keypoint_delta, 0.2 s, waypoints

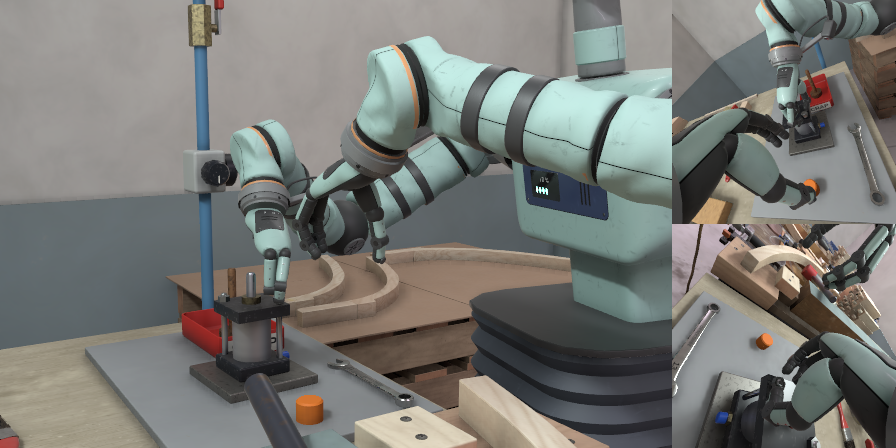R -72 232 888, 0 100 1, 12 1 -99, 11, tips 15 23 90, 15 56 92, 5 36 62. L 12 145 775, 13 97 22, 86 0 -51, 60, tips 12 -3 104, 20 -76 105, 5 -75 105. Base. Camera 346, 0 15 99, 100 0 0

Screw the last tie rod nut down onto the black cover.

R501502500484500496516499499i501500499m500500500 L500500500500500500500500501t500500500i500501500m500500500 B500500500
